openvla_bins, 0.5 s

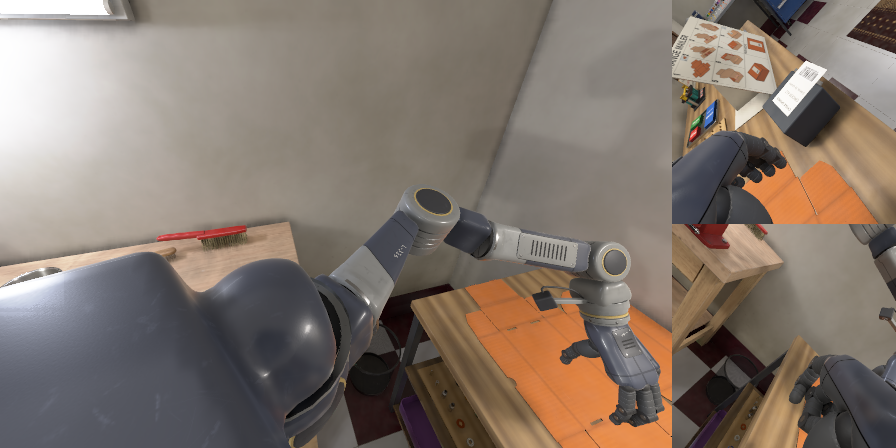R 345 425 226, 1 68 74, -38 -68 63, 30, tips 16 16 107, 16 78 107, 6 44 74, -10 40 66, -21 39 60. L 463 293 471, 10 80 59, -20 -57 80, 83, tips 15 2 124, 21 -96 125, 4 -96 125, -12 -97 122, -27 -93 108. Base. Head 63 36. Camera 664, 0 -81 -58

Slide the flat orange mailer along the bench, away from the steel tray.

128 128 128 128 128 128 79 128 128 128 128 128 128 128 128 128 128 128 128 128 128 128 128 128 128 128 128 128 221 128 128 128 128 128 128 128 128 128 128 128 128 128 128 128 207 159 139 128 128
